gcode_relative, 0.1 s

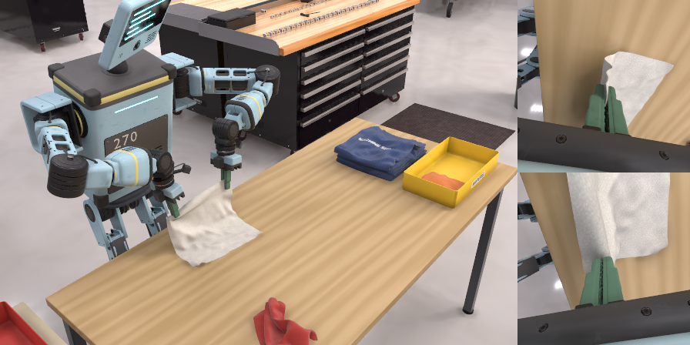R 323 -52 137, 7 15 -99, 100 1 8, 2. L 327 179 137, 10 -16 -98, 100 1 10, 2. Base. Camera 1522 -909 1138, -59 62 -51, 73 68 -2

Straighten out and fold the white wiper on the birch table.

T1 G91 G1 X3.8 Y0.5 Z-2.1 A-1.1 B1.4 C0.0 S0.0
T2 G91 G1 X3.9 Y-0.5 Z-1.6 A1.2 B1.7 C0.1 S0.0
